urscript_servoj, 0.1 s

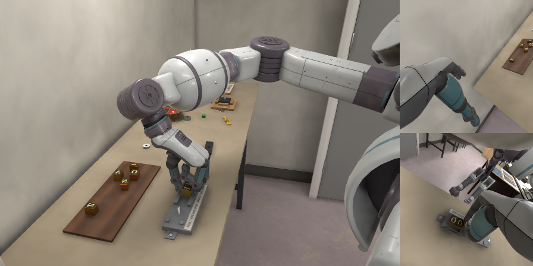R joints 133 3 -93 88 126 -101 -114, 567 186 46, 8 4 -100, -93 -36 -9, 9, tips 22 38 153, 24 78 154, 9 56 79. L joints 40 77 43 105 82 -102 6, 541 649 266, 0 0 -100, -100 0 0, 119, tips 21 14 152, 30 -130 154, 6 -130 154. Torso joints 283. Camera 152 637 519, 56 -68 -46, -77 -63 -1
servoj([2.3166, 0.0445, -1.6282, 1.5340, 2.1956, -1.7616, -1.9938]) # right
rq_move(237) # right
set_thumb([0.022, 0.038, 0.153]) # right
set_index([0.024, 0.078, 0.154]) # right
set_middle([0.009, 0.056, 0.079]) # right
servoj([0.7000, 1.3421, 0.7522, 1.8385, 1.4282, -1.7778, 0.1126]) # left
rq_move(0) # left
set_thumb([0.021, 0.014, 0.152]) # left
set_index([0.030, -0.130, 0.154]) # left
set_middle([0.006, -0.130, 0.154]) # left
set_torso([0.283])

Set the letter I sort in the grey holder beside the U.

servoj([2.3071, 0.0211, -1.6460, 1.4695, 2.2518, -1.8079, -2.0205]) # right
rq_move(255) # right
set_thumb([0.024, 0.054, 0.148]) # right
set_index([0.026, 0.063, 0.150]) # right
servoj([0.7007, 1.3423, 0.7535, 1.8389, 1.4289, -1.7791, 0.1130]) # left
